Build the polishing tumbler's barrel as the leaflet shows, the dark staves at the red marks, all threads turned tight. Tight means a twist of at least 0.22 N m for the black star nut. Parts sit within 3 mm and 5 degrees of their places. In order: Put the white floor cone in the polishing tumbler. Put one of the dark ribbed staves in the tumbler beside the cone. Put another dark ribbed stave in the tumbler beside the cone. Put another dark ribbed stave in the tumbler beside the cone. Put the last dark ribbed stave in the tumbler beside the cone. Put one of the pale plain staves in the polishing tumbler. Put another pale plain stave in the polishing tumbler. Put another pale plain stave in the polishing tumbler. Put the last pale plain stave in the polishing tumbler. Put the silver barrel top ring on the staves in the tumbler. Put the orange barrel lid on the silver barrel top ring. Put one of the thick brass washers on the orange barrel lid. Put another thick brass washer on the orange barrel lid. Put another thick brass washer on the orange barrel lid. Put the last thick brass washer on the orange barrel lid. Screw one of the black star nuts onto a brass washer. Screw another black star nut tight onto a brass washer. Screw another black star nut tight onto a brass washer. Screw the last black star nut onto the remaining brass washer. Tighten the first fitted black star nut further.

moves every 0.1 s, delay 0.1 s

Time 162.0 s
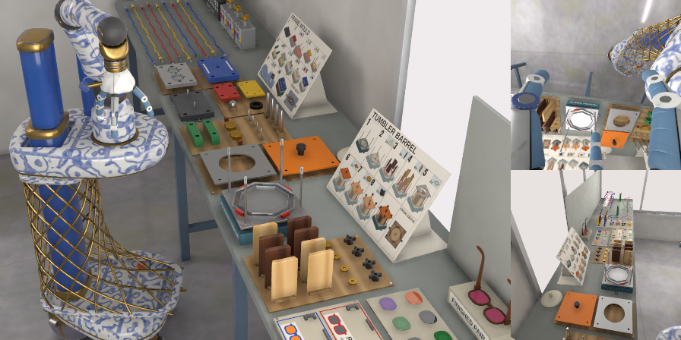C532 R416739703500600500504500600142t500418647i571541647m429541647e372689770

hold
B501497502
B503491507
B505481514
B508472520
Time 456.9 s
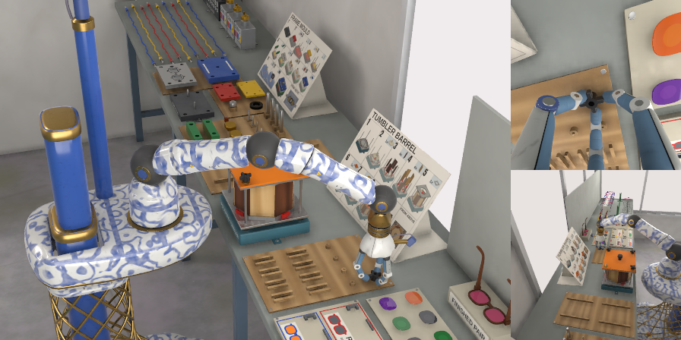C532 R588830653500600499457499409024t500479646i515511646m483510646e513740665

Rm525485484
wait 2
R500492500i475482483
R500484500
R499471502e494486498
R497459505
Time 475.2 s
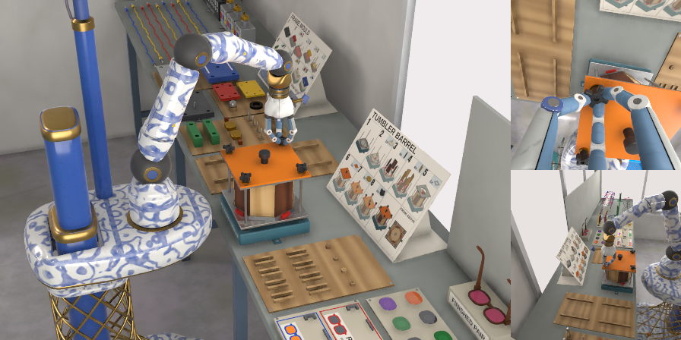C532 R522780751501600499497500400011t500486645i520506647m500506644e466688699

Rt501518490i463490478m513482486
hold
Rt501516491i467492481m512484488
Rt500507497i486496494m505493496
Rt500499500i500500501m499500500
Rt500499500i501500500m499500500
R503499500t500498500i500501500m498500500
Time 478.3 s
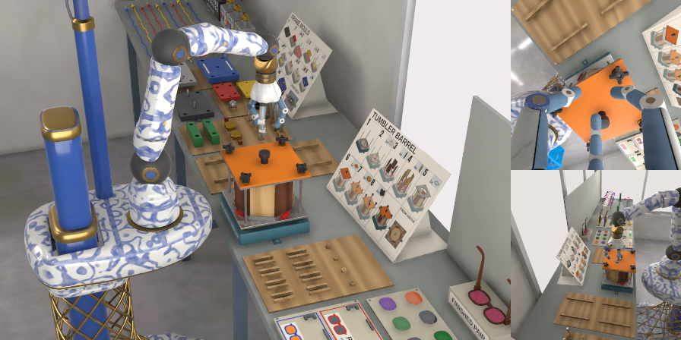C532 R511767747501600500581499441050t500467646i528517646m471517646e452684695

R482500495500454501500
R483500495500454501500
R483499494499454501500
R483499494499454500500
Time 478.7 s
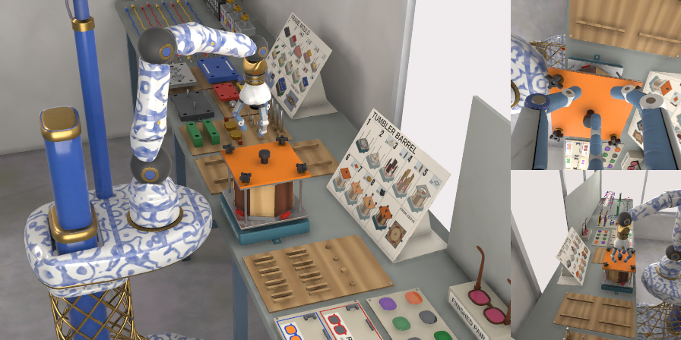C532 R503767744501600500600499508050t500467646i528517646m471517646e444682694

R482500495500454500500
R483500495500454501500
R483500495499454501500
R483501495499455500500
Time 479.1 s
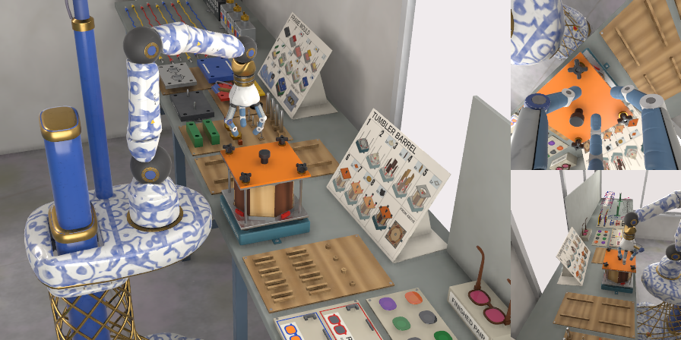C532 R496767742500600500571500571050t500467646i528517646m471517646e435682693

R482502494500455500500
R484507495500457501500
R487513496499462501500
R491520497500475501500
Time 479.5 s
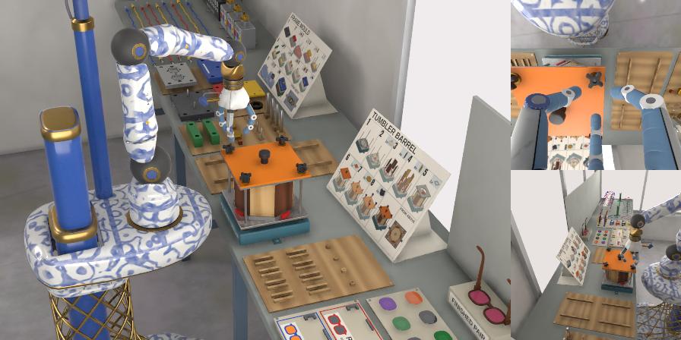C532 R488769739500600500512500599050t500467646i528517646m471517646e428682691

R495523498500488500500
R499520500
R500514500500499500500
R500507500
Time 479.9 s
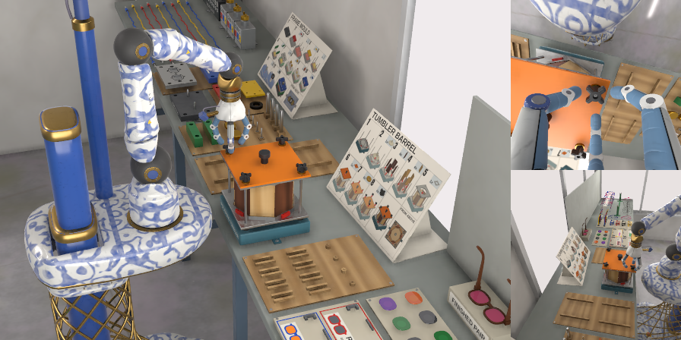C532 R486778739500600500494500600050t500467646i528517646m471517646e430682691

hold
R500500500
hold
hold
R501500500500505500500
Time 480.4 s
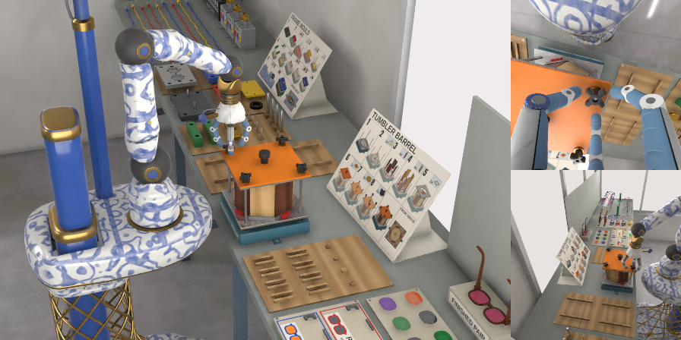C532 R486779739500600500494500600050t500467646i528517646m471517646e431682691

R502500499500508500500t500502500i499499500m502499500
R501500499500506500500t500505500i497498500m504498500
hold
Rt500505500i497498500m504498500
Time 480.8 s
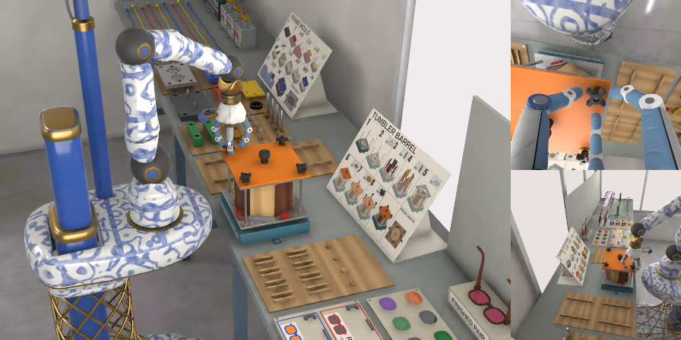C532 R487780738500600500502500600045t500470646i527516646m473516646e431682691

Rt500505500i497498500m503498500
Ri497498500m503498500
Rt500504500i497498500m503498500
Rt500504500i497498500m503498500
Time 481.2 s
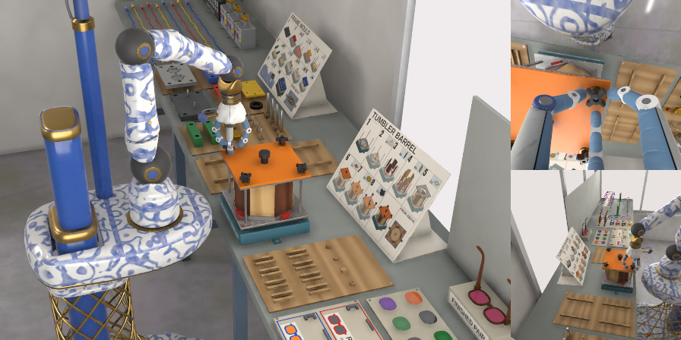C532 R487780738500600500502500600036t500476646i523514646m477513646e431682691

Rt500504500i497498500m503498500
Rt500504500i497498500m504498500
Rt500505500i497498500m504498500
Rt500505500i497498500m504498500
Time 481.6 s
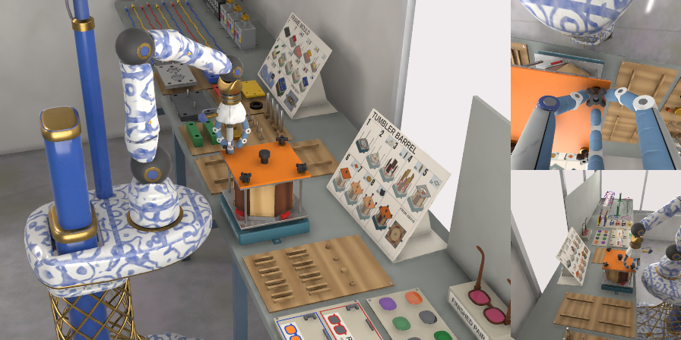C532 R487780738500600500502500600027t500480647i520512646m481511646e431682691

Rt500505500i497498500m504498500
Rt500500499i496498500m504498500
Rt500500499m504498500
Ri496497500m504498500
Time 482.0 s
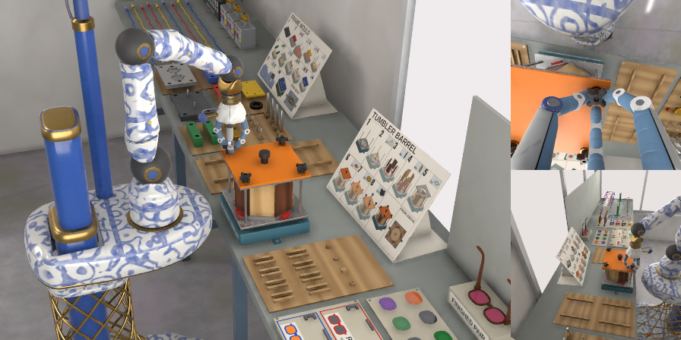C532 R487780738500600500502500600021t500482647i517511647m485509646e431682691

Ri496497500m504497500
Ri500499500m504497500
Rm504497500
Rm504498500
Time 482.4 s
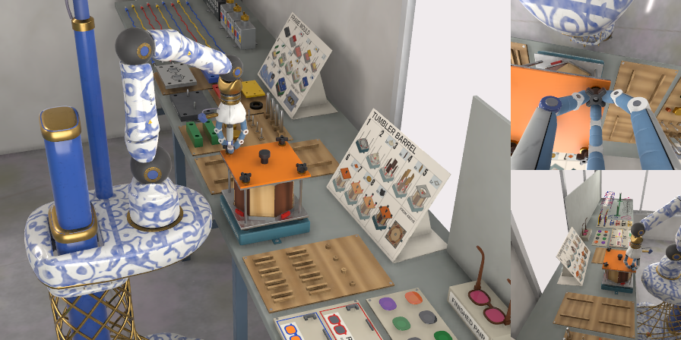C532 R487780738500600500502500600016t500482647i516510647m490506647e431682691

Rm504498500
Rm504498500
Ri499499500
Rt500508496i489493494m510494493
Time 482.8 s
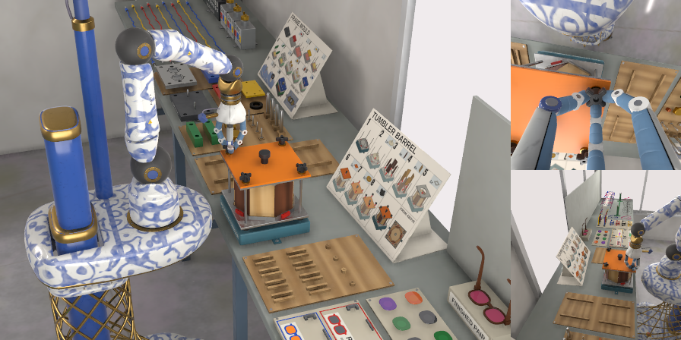C532 R487780738500600500502500600014t500482647i516510647m494504647e431682691

R500500500t500517492i479487487m519489485
Rt500522488i473484480m525485478
R500499500500503500500t500519490i477486484m521488483
R500499499500518500500t500514493i482488489m516491488
R501499497500534500500e495500503
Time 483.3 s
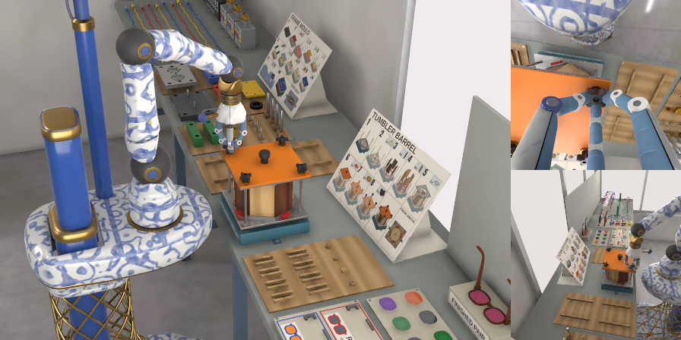C532 R487780738500600500504500600009t500484646i514509646m496503645e431682691

R500499497500541500500
R500499497500542500500
R499499497500541500500
R499499497500542500500
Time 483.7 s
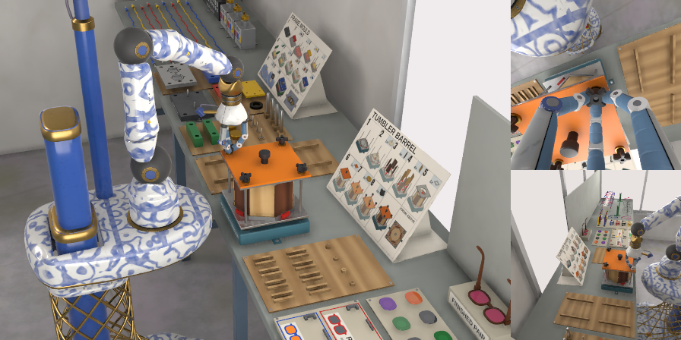C532 R487780737500600500558500582009t500484646i514509646m496503645e429682692

R498499497500542500500
R498499498500542500500
R498499498500542500500m515491489
R497499499500542500500t500515492i479488487m516490487
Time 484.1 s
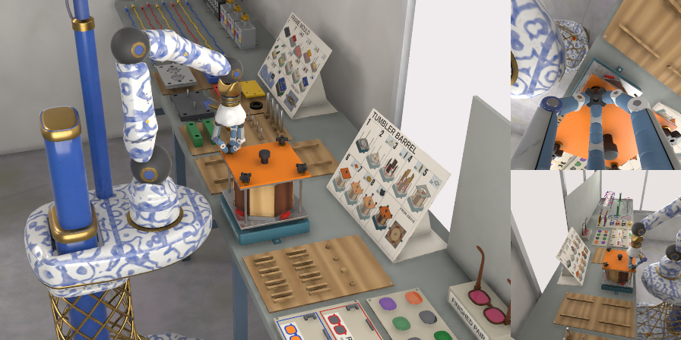C532 R486780736500600500595500530009t500484646i515508646m496503645e427682693

R497499499500541500500e490502506
R497499500500542500500t500517490i475488484m518487485
R497499501500543500500t500519489i472487481m519486483
R497499501500540500500t500520489i470487480m520485482
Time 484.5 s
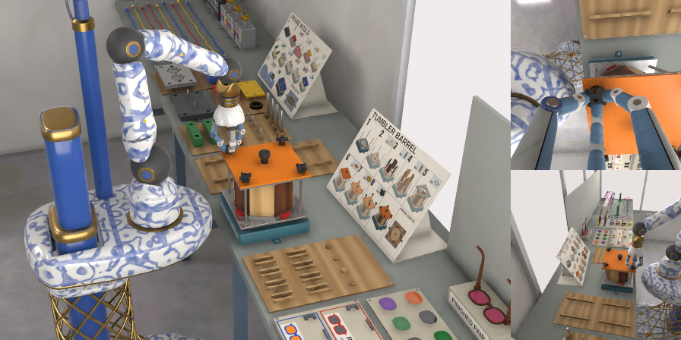C532 R485780735500600500595500468010t500484645i516507646m497504645e424683695

R498499502500525500500i470488481
Rm518484483
Ri468489480m517483483
hold
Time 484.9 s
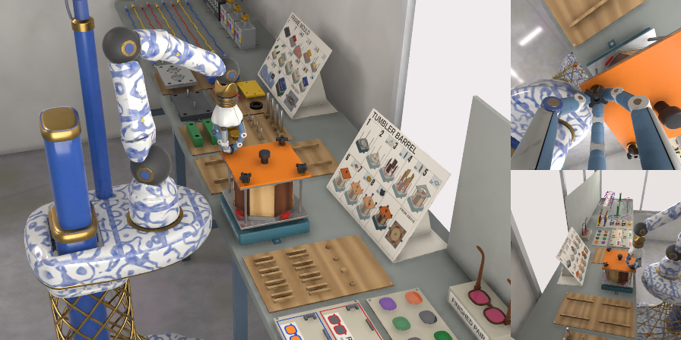C532 R484780735500600500576500435010t500485645i518507646m499505644e422683696

R501498502500504500500
R500498502500518500500t501518490i467490480m516482484
R499499503500533500500
R499499503500541500500e492502511
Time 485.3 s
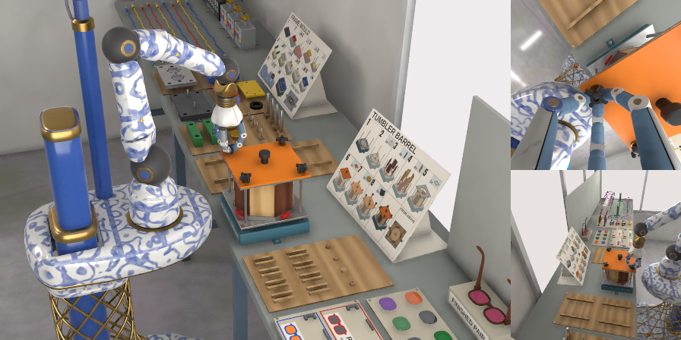C532 R484780735500600500568500427010t500485645i518507646m499505644e421684697

R500498503500539500500t501518490i466491480m515481484
R501498503500525500500t501518489i464493479
R502498502501510500500t501515491i463494479
Rt501515491i463495478
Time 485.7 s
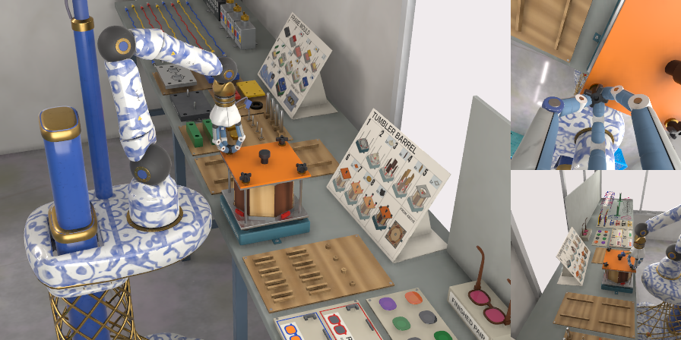C532 R483780735500600499526499403009t500488644i520505647m500505644e418684701

Rt502515491i462495478m513480485
Rt501511494i469493484m512487489
Rt500504498i489498496m503494497
Rt500499500i500500501m499500500
Ri501501500m499500500
R503499502t500498500m498500500
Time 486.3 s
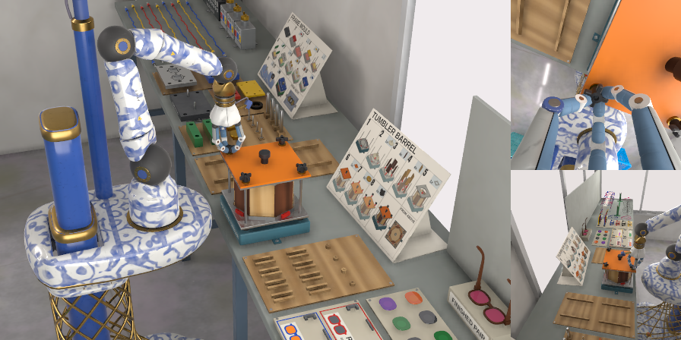C532 R483780735500600500524500403011t500487644i522505647m500506644e417685701

Rt500497500i500502499m497500500
Rt500491501i503504499m491502500
Rt500481502i507509499m477509501
Rt500474503i512512500m470512501
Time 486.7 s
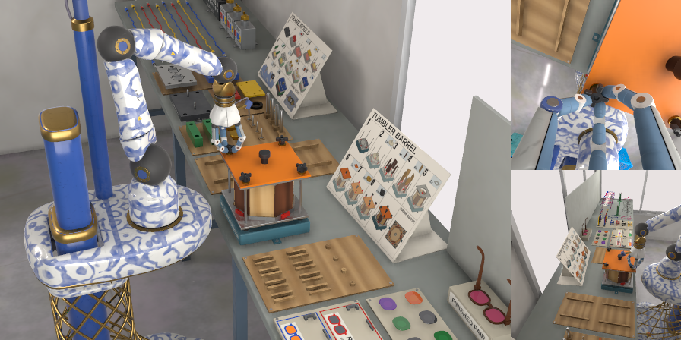C532 R482780735500600500523500403015t500487643i524507647m497508644e417685701

Rt500471503i508510500m476509501
Rt500476502i502504500m489503501
Rt500496501i497500500m498500501
Rt500508500i496498500
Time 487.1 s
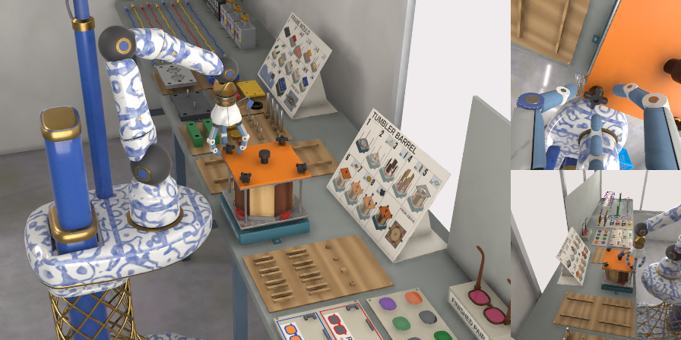C532 R484780736500600500523500403061t500457646i533518646m470518645e418684701

Rt500512500
hold
Rm501499500
hold
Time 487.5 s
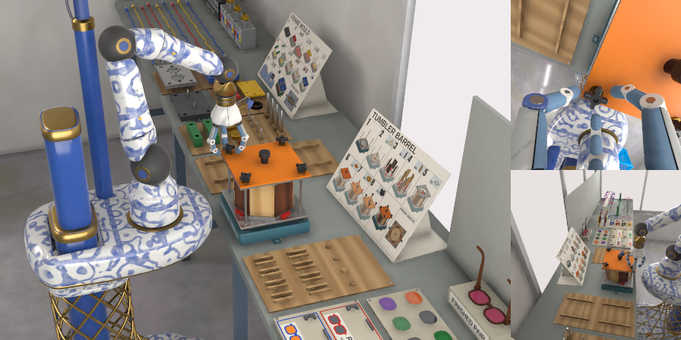C532 R483780736500600500523500403052t500466646i529516646m471517646e418684701

hold
R500494500
R500487500t500497500i503502500m497502500
R500478500t500491500i508505500m492505500
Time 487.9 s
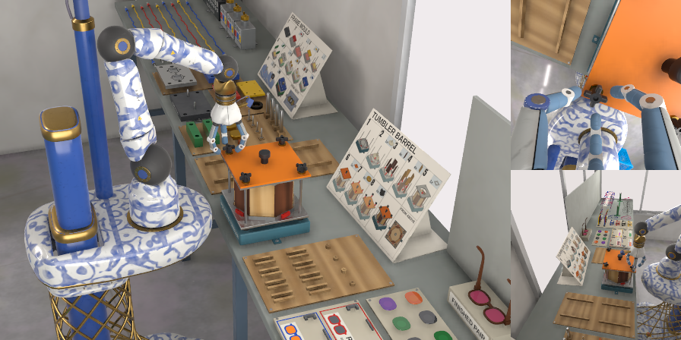C532 R483778736500600500523500403050t500467646i529516646m472516646e417685701

R500468500t500486500i512507500m487507500e492501494
R500459500i510506500e493501491
R500454499e496500490
R500456499e499499492
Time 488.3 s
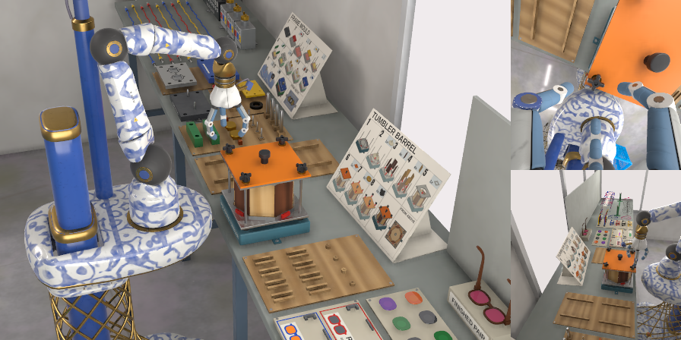C532 R483762736501600501523500403076t500454646i540523646m460523646e413685699

R500463500
R501475500
R501485500
R500493500
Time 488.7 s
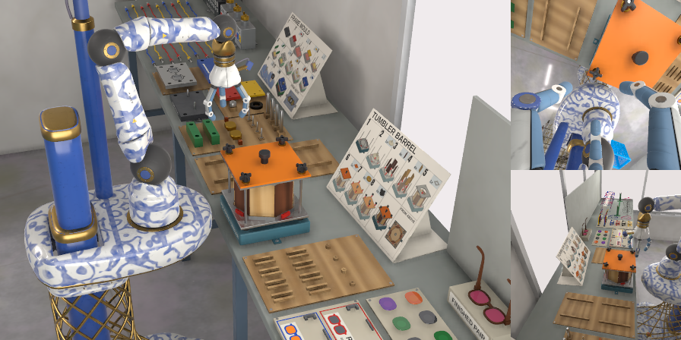C532 R483748736500600500523500403079t500453646i541524646m459523646e412685697

R500498500
R500499500
hold
hold
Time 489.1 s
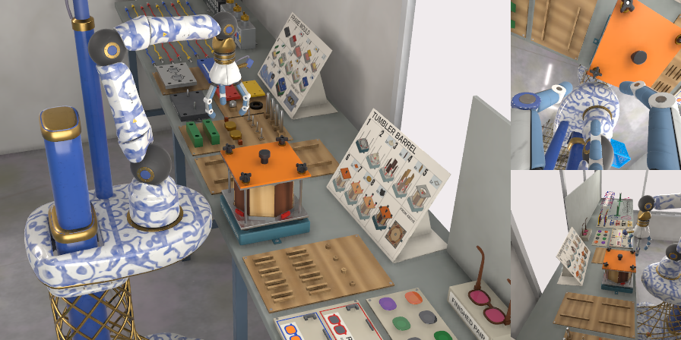C532 R483747736500600500523500403079t500453646i541524646m459523646e412685697

hold
hold
hold
hold
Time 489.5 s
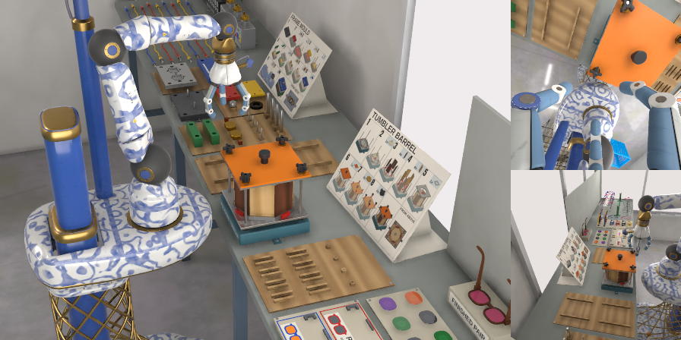C532 R483747736500600500523500403079t500453646i541524646m459523646e412685697

done
